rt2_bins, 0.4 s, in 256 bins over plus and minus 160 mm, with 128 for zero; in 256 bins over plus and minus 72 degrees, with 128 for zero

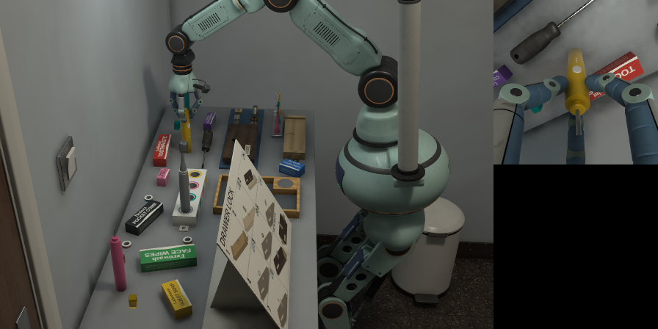R 558 -93 134, -1 1 -100, 88 48 0, 21, tips 0 -17 147, 17 10 147, -16 9 147. Base. Camera 226 1716 1099, 6 -84 -53, -100 -8 0

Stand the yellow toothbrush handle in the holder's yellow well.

0 127 130 141 128 128 130 217 128 146 114 106 116 107 149 115 108 128 128 128
